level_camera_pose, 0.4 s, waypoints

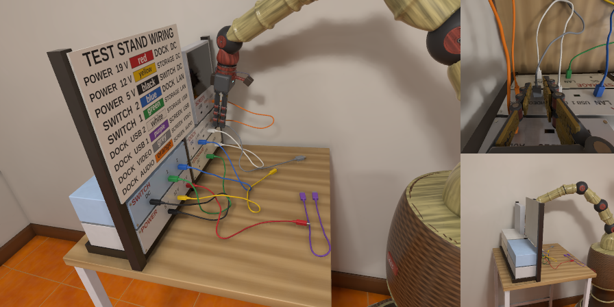R -75 391 974, -22 97 11, -28 5 -96, 24. Base. Camera 549, -5 48 88, 99 10 0
R481598494478597511472505404024 B500500500

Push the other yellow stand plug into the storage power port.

R492593483484597518433503425019
